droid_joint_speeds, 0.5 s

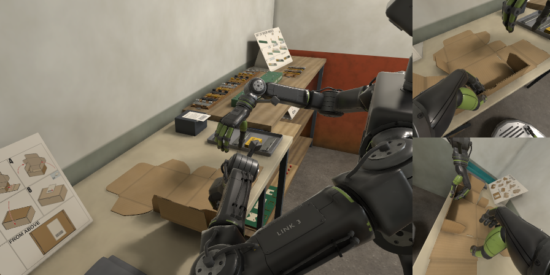R joints 49 49 -44 96 99 -68 -41, 484 -164 129, 0 22 -98, 30 93 21, 62, tips 15 9 124, 21 85 125, 4 86 125, -13 86 121, -28 88 109. L joints 54 40 -75 122 42 -68 81, 397 28 55, -21 -37 -91, -98 14 17, 0, tips 16 -42 123, 21 -55 124, 5 -55 125, -13 -53 121, -27 -53 109. Torso joints 425. Base. Camera 113 716 638, 42 -79 -44, -88 -47 -2

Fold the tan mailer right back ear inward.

[-0.10, -0.46, 0.42, -1.29, 0.65, -0.21, -1.41, 0.35, 0.000, 0.000, 0.000, 0.000, 0.000, 0.000, 0.000, 0.000, 0.000, 0.000, 0.000, 0.000, 0.000, 0.000, 0.000, 0.05, 0.06, 0.00, 0.44, -0.52, -0.21, 0.21, 1.00, 0.000, 0.000, 0.000, 0.000, 0.000, 0.000, 0.000, 0.000, 0.000, 0.000, 0.000, 0.000, 0.000, 0.000, 0.000, -0.001, 0.000, 0.000, 0.000]
